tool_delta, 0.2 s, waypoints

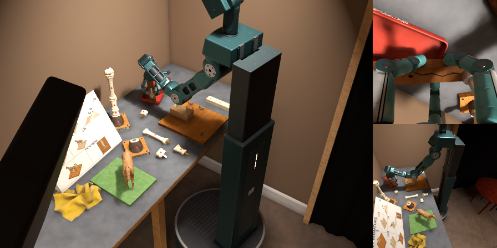R -187 1374 1893, 0 100 -3, -36 -3 -93, 40, tips 0 -25 151, 22 13 150, -30 17 153. Base. Camera 2252, 0 65 76, 100 0 0

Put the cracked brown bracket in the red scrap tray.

R475445510498500540485t500506498i494496497m517491494 B500500500
